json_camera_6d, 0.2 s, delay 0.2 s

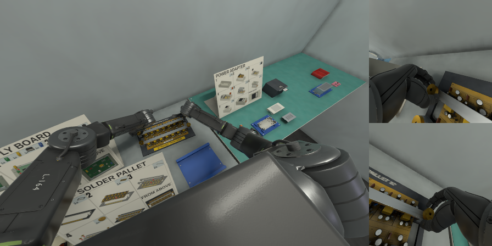R -4 -44 818, 1 57 82, -15 -81 56, 31, tips 13 17 105, 20 59 105, 5 61 106, -9 36 48, -18 34 44. L -278 59 746, -1 56 83, 100 8 -5, 20, tips 14 -23 104, 20 -56 104, 5 -56 104, -8 -34 52, -18 -33 47. Base. Camera 1498, 0 -56 -83
{"right": {"position": [-0.004, -0.044, 0.818], "rotation": [-0.988, 0.130, -0.079, -0.152, -0.812, 0.563], "gripper": 0.031, "thumb": [0.013, 0.017, 0.105], "index": [0.020, 0.059, 0.105], "middle": [0.005, 0.061, 0.106], "ring": [-0.009, 0.036, 0.048], "little": [-0.018, 0.034, 0.044]}, "left": {"position": [-0.278, 0.059, 0.746], "rotation": [0.096, -0.824, 0.559, 0.995, 0.083, -0.050], "gripper": 0.020, "thumb": [0.014, -0.023, 0.104], "index": [0.020, -0.056, 0.104], "middle": [0.005, -0.056, 0.104], "ring": [-0.008, -0.034, 0.052], "little": [-0.018, -0.033, 0.047]}, "base": [0.000, 0.000, 0.000]}

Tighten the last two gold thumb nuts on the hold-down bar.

{"right": {"position": [-0.002, -0.045, 0.818], "rotation": [-0.371, 0.768, -0.523, -0.929, -0.304, 0.213], "gripper": 0.034, "thumb": [0.013, 0.016, 0.105], "index": [0.020, 0.062, 0.105], "middle": [0.005, 0.063, 0.105], "ring": [-0.008, 0.033, 0.054], "little": [-0.017, 0.034, 0.048]}, "left": {"position": [-0.278, 0.061, 0.744], "rotation": [0.873, -0.405, 0.273, 0.488, 0.722, -0.491], "gripper": 0.005, "thumb": [0.014, -0.034, 0.101], "index": [0.020, -0.053, 0.104], "middle": [0.005, -0.052, 0.103], "ring": [-0.008, -0.034, 0.050], "little": [-0.018, -0.033, 0.045]}, "base": [0.000, 0.000, 0.000]}
